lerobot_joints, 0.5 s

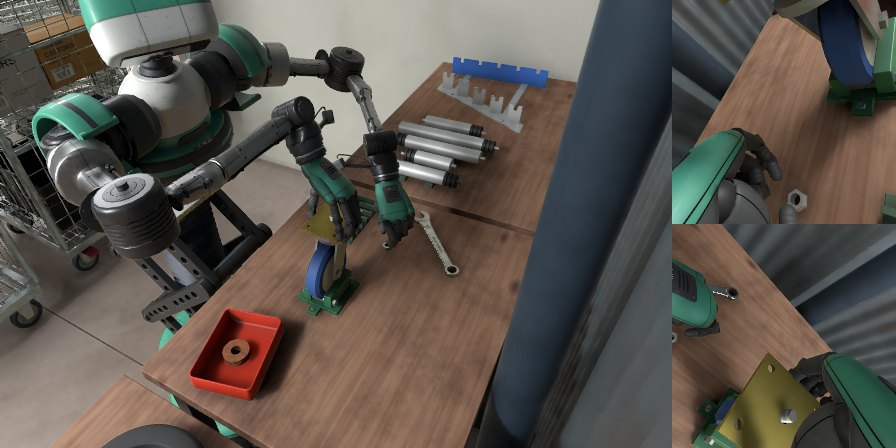R joints 103 25 -89 112 -114 99 -99, 444 -12 166, -13 -19 -97, 99 -1 -13, 68, tips 16 4 124, 21 90 125, 4 85 125, -13 92 122, -28 90 109. L joints 71 59 -78 111 69 -48 8, 497 134 26, -1 0 -100, -70 71 0, 13, tips 17 -27 106, 17 -68 108, 6 -44 72, -10 -41 66, -21 -39 60. Torso joints 237. Base. Camera 852 -610 772, -42 64 -64, 86 51 -6
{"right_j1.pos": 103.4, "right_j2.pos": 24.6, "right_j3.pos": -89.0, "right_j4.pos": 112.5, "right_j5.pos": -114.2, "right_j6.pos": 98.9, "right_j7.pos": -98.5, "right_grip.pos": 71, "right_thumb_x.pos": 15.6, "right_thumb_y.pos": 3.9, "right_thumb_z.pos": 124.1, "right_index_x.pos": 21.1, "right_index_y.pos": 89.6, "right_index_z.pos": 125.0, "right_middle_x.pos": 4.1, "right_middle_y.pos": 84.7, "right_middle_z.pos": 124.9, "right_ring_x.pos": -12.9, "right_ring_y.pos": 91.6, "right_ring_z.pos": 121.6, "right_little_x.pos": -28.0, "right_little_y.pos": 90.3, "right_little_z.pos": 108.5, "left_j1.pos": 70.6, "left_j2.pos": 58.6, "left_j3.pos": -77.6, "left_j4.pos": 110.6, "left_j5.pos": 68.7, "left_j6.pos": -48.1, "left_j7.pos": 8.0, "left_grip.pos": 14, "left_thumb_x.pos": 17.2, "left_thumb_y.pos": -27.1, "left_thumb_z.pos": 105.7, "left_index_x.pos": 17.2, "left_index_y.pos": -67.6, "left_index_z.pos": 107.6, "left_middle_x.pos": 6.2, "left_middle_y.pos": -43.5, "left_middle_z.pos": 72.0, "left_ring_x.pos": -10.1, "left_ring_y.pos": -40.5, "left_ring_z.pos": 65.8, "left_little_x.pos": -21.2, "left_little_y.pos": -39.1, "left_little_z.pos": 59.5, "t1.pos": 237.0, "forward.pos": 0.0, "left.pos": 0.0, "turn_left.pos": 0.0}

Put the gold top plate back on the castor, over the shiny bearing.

{"right_j1.pos": 103.4, "right_j2.pos": 24.6, "right_j3.pos": -89.0, "right_j4.pos": 112.5, "right_j5.pos": -114.3, "right_j6.pos": 98.8, "right_j7.pos": -98.5, "right_grip.pos": 75, "right_thumb_x.pos": 15.5, "right_thumb_y.pos": 2.7, "right_thumb_z.pos": 124.2, "right_index_x.pos": 21.1, "right_index_y.pos": 90.9, "right_index_z.pos": 125.0, "right_middle_x.pos": 4.1, "right_middle_y.pos": 85.6, "right_middle_z.pos": 124.9, "right_ring_x.pos": -12.8, "right_ring_y.pos": 93.6, "right_ring_z.pos": 121.5, "right_little_x.pos": -28.1, "right_little_y.pos": 91.9, "right_little_z.pos": 108.3, "left_j1.pos": 68.9, "left_j2.pos": 57.8, "left_j3.pos": -78.3, "left_j4.pos": 109.1, "left_j5.pos": 66.8, "left_j6.pos": -46.3, "left_j7.pos": 8.4, "left_grip.pos": 15, "left_thumb_x.pos": 17.5, "left_thumb_y.pos": -26.2, "left_thumb_z.pos": 106.7, "left_index_x.pos": 17.2, "left_index_y.pos": -67.9, "left_index_z.pos": 107.7, "left_middle_x.pos": 6.2, "left_middle_y.pos": -43.5, "left_middle_z.pos": 74.4, "left_ring_x.pos": -10.4, "left_ring_y.pos": -40.9, "left_ring_z.pos": 65.8, "left_little_x.pos": -20.8, "left_little_y.pos": -39.1, "left_little_z.pos": 59.2, "t1.pos": 237.0, "forward.pos": 0.1, "left.pos": 0.1, "turn_left.pos": 0.0}
